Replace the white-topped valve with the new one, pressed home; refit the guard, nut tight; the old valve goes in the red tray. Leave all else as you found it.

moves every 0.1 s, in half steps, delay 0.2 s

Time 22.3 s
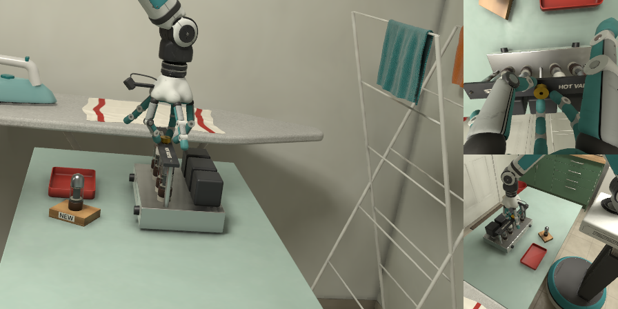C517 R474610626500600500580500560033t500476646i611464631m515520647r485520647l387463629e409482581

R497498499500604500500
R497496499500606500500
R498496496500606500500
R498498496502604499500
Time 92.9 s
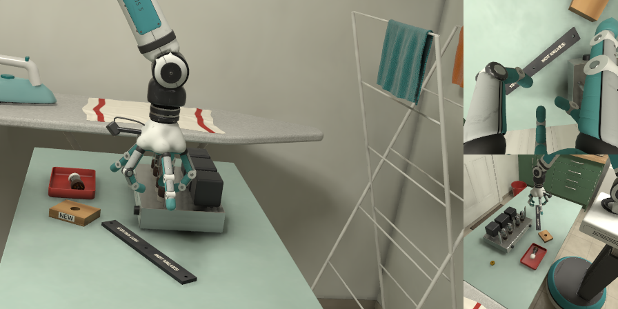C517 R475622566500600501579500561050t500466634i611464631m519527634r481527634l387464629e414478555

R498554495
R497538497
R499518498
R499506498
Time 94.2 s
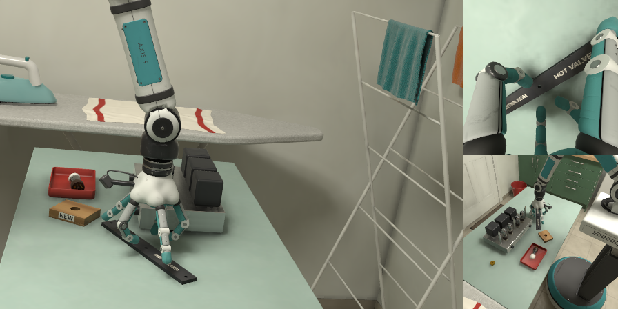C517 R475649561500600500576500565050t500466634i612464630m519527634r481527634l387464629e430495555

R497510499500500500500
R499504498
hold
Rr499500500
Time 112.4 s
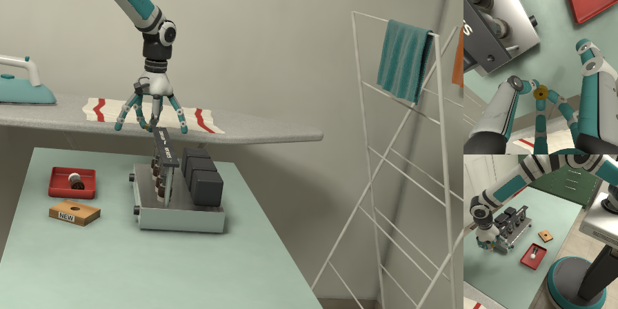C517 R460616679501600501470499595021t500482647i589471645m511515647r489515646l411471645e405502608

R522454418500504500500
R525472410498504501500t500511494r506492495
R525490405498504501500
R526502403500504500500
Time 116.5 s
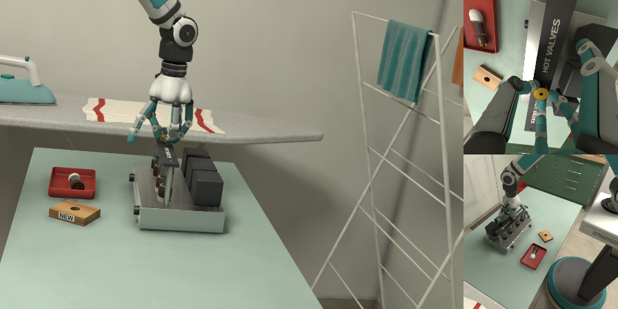C517 R474610626500600500579500439021t500483647i589471645m512515647r490516646l411471645e409482581

R498496496500604500500
R497496497500604500500
R497496497500604500500
R497496497500604500500m491492495r506493496
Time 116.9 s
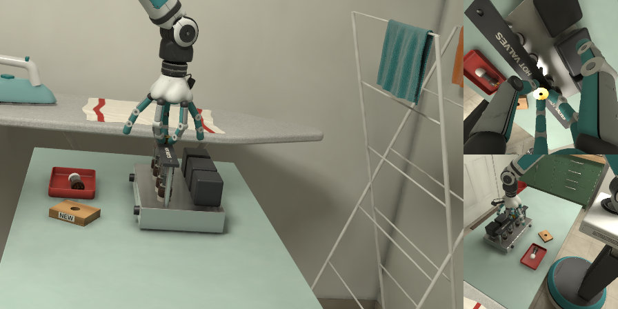C517 R474610626500600500513500401020t500482647i589471645m511515647r489515646l411471645e409482581

R497494497500598500500
R498496496500562500500
hold
R497496497
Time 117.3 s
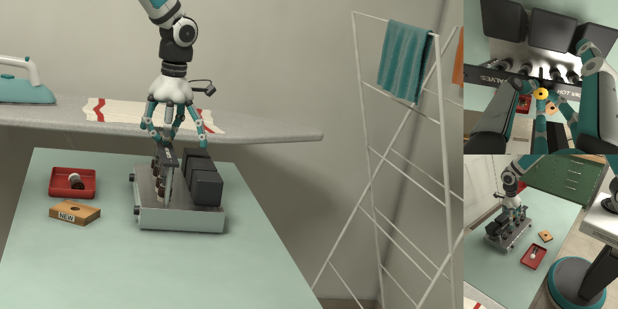C517 R474609626500600501441500420021t500482647i589471645m511515647r490515646l411471645e409482581

hold
Rt500509496m494494496r505495497
Rt500503499m498498499r502498499
Rt500499500m500501500r500501500
Rm500501500
Rt500500499r499501499
Rt500500499m500501499
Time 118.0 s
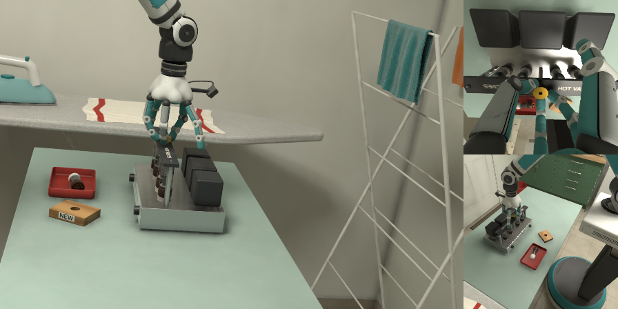C517 R474609626500600501433500425024t500480648i589471645m512516648r489516647l411471645e409482581

Rt500498499i502499499m502503499r498503500l498500499
Rt500495499i509497496m504505499r497504500l491497495
Ri516495491m503504500l484495491
Rt500498500i515495490l484495490
R499498498500494500500i512496491l487496490
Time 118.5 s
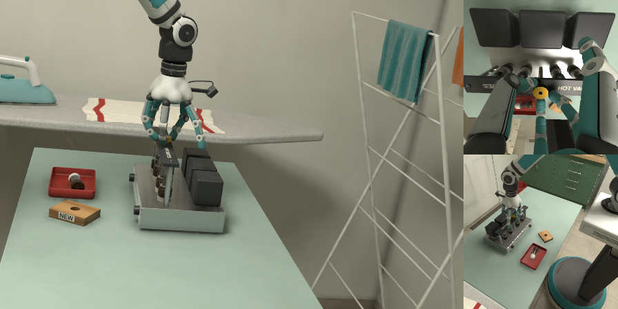C517 R474609626500600500433500425031t500476646i595469642m514519646r487519646l406469642e409482581

R499498498500456500500i509497493r500500501l492497493
R499498498500416500500i506498495l494498495
R498498496500398500500i504499497
R497496497500396500500
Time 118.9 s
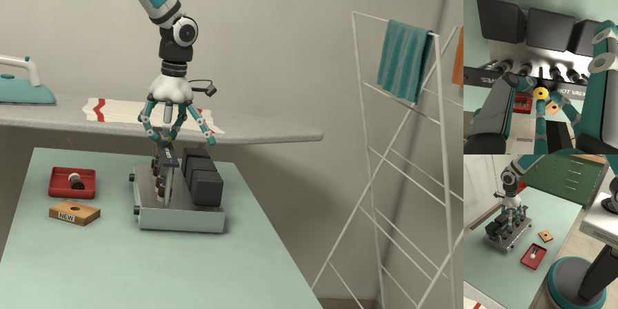C517 R474609626499600500452500412034t500475646i610464631m515520647r486520647l390464631e409482581

R497496499502396499500
R499498498502396499500
R498498496500396500500
R498498496500394500500
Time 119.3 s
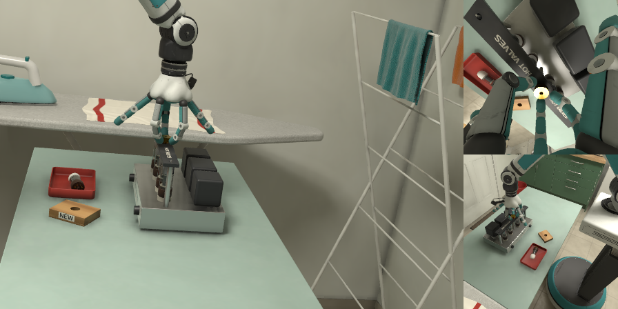C517 R474609626500600500527500404034t500475646i613464629m515520647r486520647l387463629e409482581

R499498498500394500500
R499498498500396500500
R497498499500396500500
R497498499502394499500
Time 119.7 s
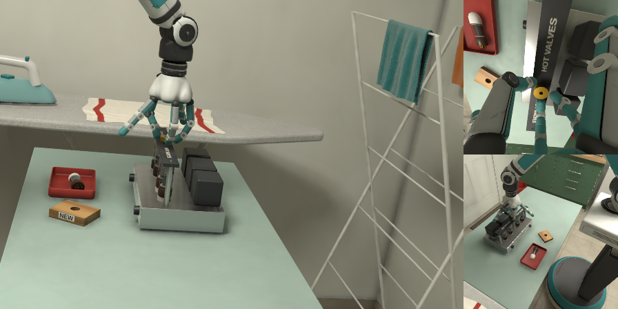C517 R474609626500600500588500452034t500475646i613464629m515520647r486520647l387463629e409482581

R498498496502394499500
R498498496500396500500
R499498498500396500500
R497498499500394500500
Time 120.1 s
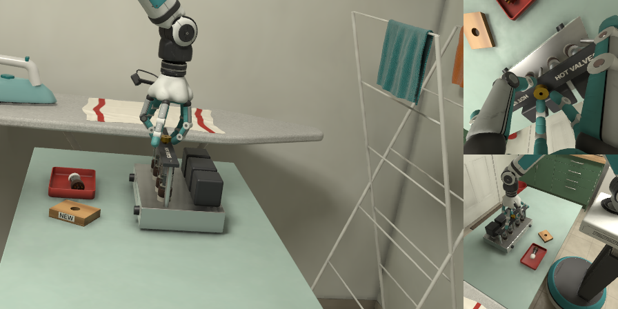C517 R474609626500600500596500528034t500475646i613464629m515520647r486520647l387463629e409482581

R497496497500394500500
R497496497500396500500
R499498498500396500500
R499498498500396500500
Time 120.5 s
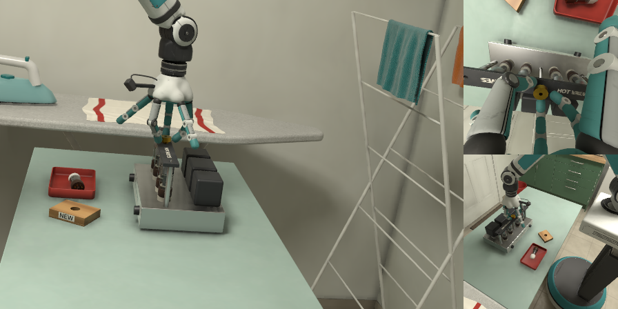C517 R474609626500600500547500588034t500475646i613464629m515520647r486520647l387463629e409482581

R499498498500396500500
R499498498502394499500
R498498496502394499500
R498498496500396500500
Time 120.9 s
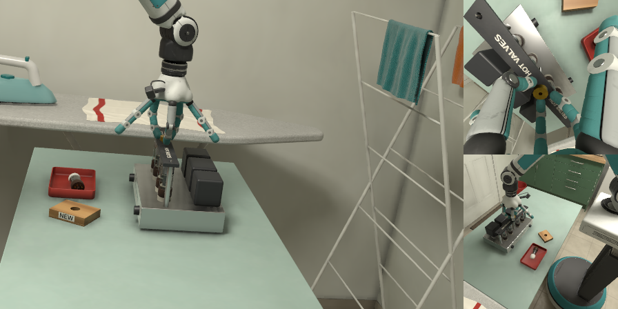C517 R474609626500600500471500596034t500475646i613464629m515520647r486520647l387463629e409482581

R497498497499396498500
R497498499500394500500
R497496499500394500500
R499498498502396499500
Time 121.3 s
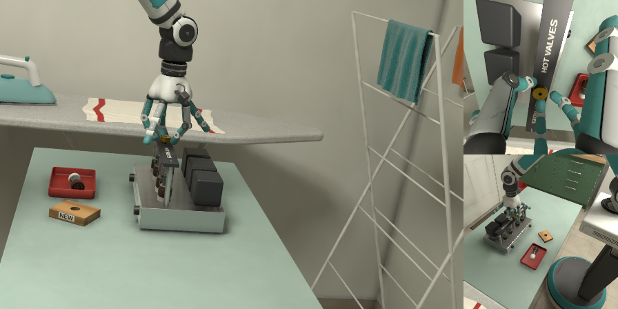C517 R474609626500600500412500547034t500475646i613464629m515520647r486520647l387463629e409482581

R498498496502396499500
R498498496500422500500
R499498498500464500500
R497498499
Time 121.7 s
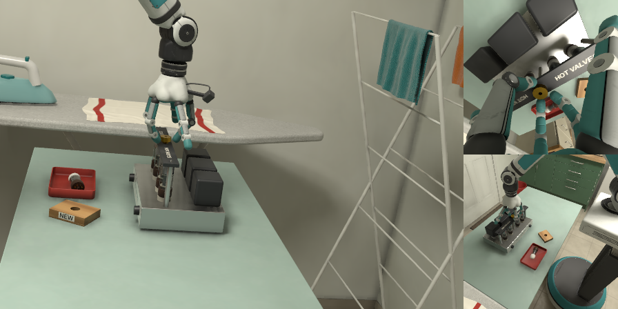C517 R474609626500600500404500473034t500475646i613464629m515520647r486520647l387463629e409482581

hold
Rm500499500r501499500
Rt500503500m498497500r503496500
Rt500505500m497496500r503495500
Rm497496500r504495500
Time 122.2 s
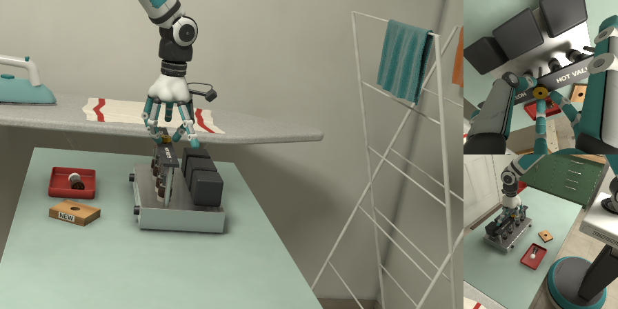C517 R474609626500600500406500465033t500475646i613464629m515520647r486520647l387463629e409482581

Rt500505500m496496499r504495499
Rt500499500m496496500r501499499
Rm497496500
Rt500504498m499499499r503496498
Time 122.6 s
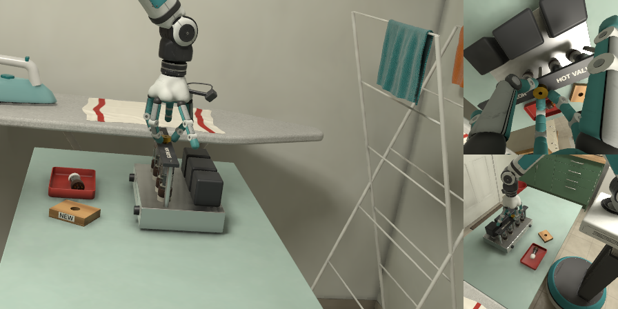C517 R474609626500600500406500465024t500479647i613464629m512516647r489516648l387463629e409482581

Rt500510497i498500502m498497497r505493497l502501502
Rt500510496i494502505m497495496r506492496l506502505
Ri493502506m496494496l506502505
R498498496500528500500i494502505l506502505
R498498496500570500500i494502505r505491495l506502505
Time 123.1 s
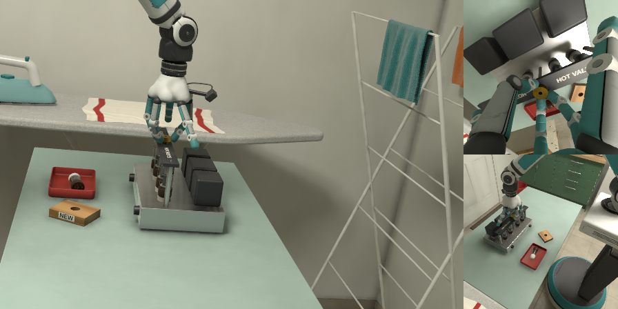C517 R474609626500600500406500465022t500480647i611464631m510515646r490515647l390464631e409482581

R498498496500596500500i494502505r505491495l506502505
R498498496500604500500t500509495i494502504m495494496r506490494l506502504
R498498496500606500500t500511494m494493495r507489493l505502503
R498498496500606500500m494493496l504501502
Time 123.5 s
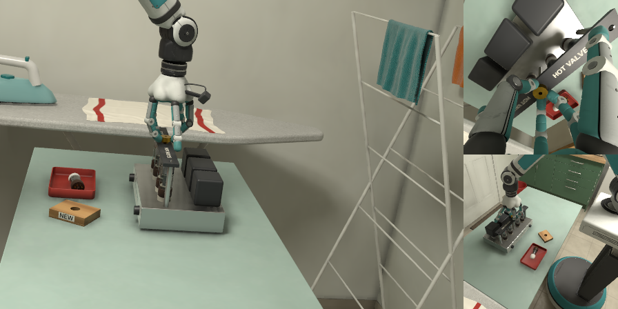C517 R474609626500600500400500508021t500481647i603467638m511514646r490515647l397467638e409482581

R498496496500604500500i495501503l505502503
R498496496498604501500i494502503l506502503
R498498496498606501500
R498498496500606500500i496501502r507488493l504501502
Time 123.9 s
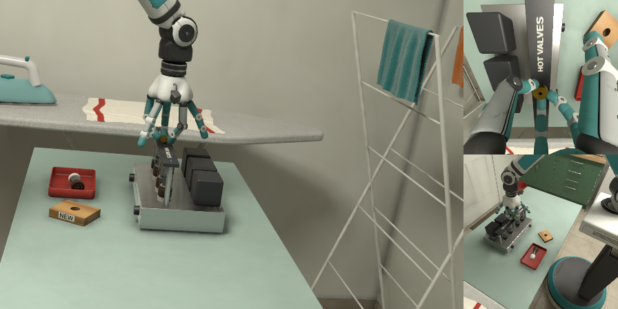C517 R474609626500600501435500576021t500481646i598468641m510514646r490516647l403469641e409482581

R498496496500604500500t500510495i496501502l504501502
R496496495500604500500
R496498495500606500500
R497498497500606500500
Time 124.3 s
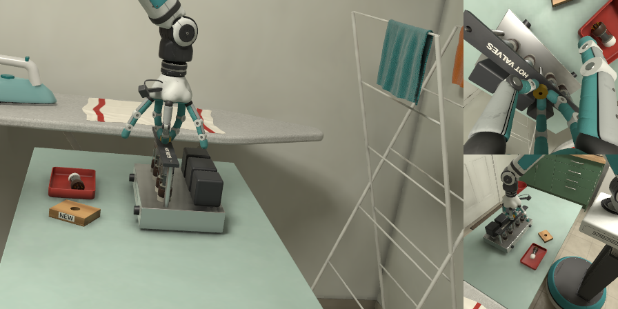C517 R474609626500600500508500600021t500481646i592470644m511515647r491516647l409470644e409482581

R497498497500604500500
R497498497500604500500
R497498497501606502500m493494495
R497498497501606502500
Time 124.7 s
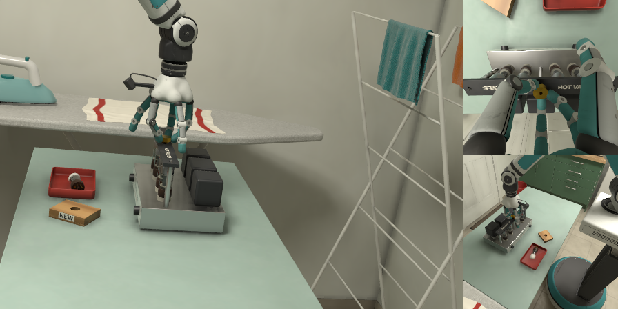C517 R474609626500600500577500564021t500481646i590471645m511514647r491516647l411471645e409482581

R497498497500606500500
R497496497500604500500
R497496497500604500500
R497498497500606500500
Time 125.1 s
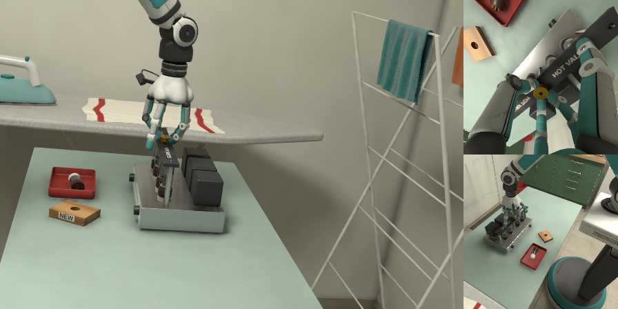C517 R474610626500600500600500491021t500481646i590471645m510515646r491516647l411471645e409482581

R497498497500606500500
R497496497501606502500
R497496499500604500500
R497498499500604500500
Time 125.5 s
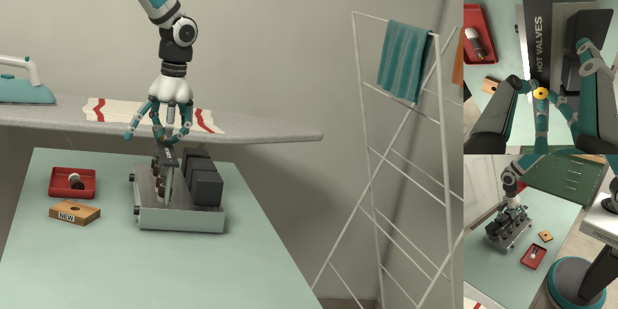C517 R474610626500600500564500423021t500481646i590471645m511515646r491516647l411471645e409482581

R497498499500606500500t501510495m493495496r506487493
R497496499500606500500
R499496498500606500500
R499498498499592498500
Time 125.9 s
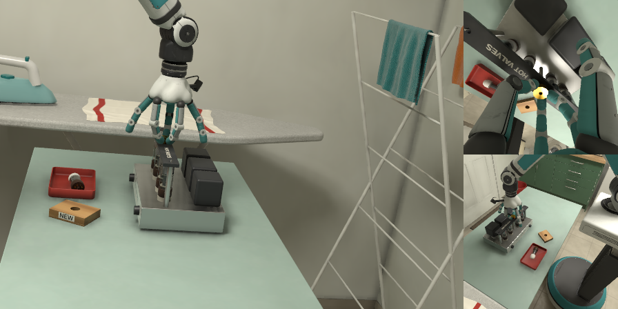C517 R474610626499600500490500400021t500481646i590471645m511515646r491516647l411471645e409482581

R499496498499552498500
R497496499502516499500
hold
R498496496500500500500
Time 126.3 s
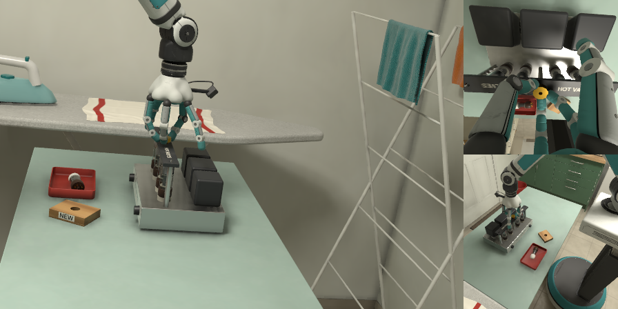C517 R474610626500600500434499425021t500481646i590471645m510515646r490515647l411471645e409482581

hold
Rt501511495m494496497
Rt501507496m496497498r505492495
Rt500502499m499499499r501498499
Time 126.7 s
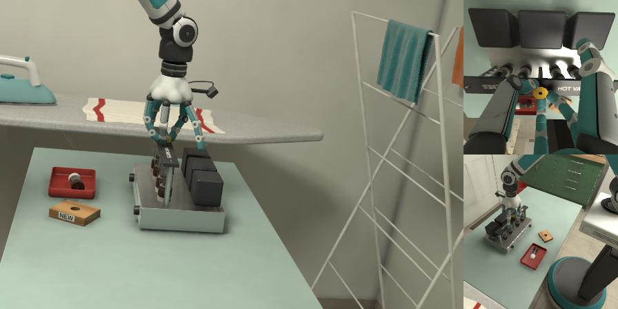C517 R474610626500600500433500425021t500481647i590471645m510515646r490515647l411471645e409482581

Rt500499500m501500500r500501500
Rm500501500
Rt500499500m500501500r499500500
Rm501501500r499501500
Rt500497499m502503499r498503499
Rt500496499i510497495m503504500r497504499l490497495
Rt500497500i515495491l487496492
Rt500499500i516495489r498501500l484495489
R497498499500486500500i513496490m501501500l488496491
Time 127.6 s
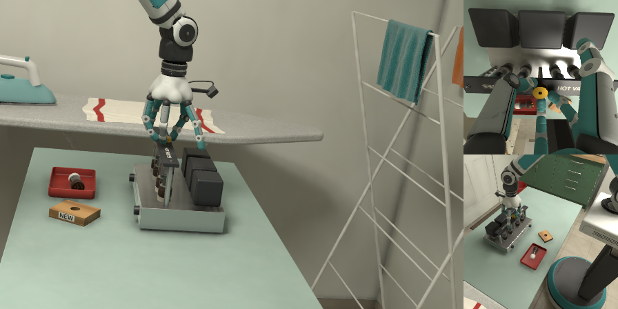C517 R474609626500600500433500425029t500476646i592470644m512518646r488519647l409470644e409482581

R497498499500448500500i509497492l491497493
R499498498500412500500i506498495l494498495
R499498498502398499500l495498496
R498498496502396499500
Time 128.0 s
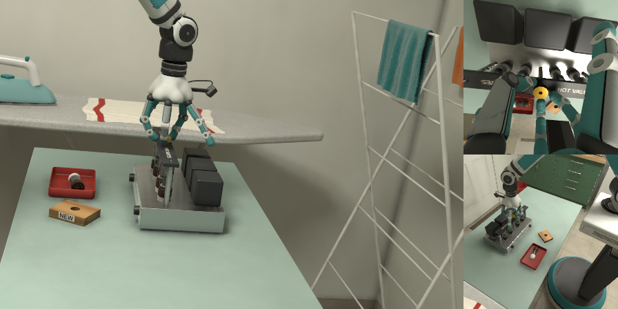C517 R474609626500600500447500415033t500475646i609464632m514520646r486520647l392465633e409482581

R498498496500394500500
R497498499500394500500
R497498499500396500500
R498498496500396500500
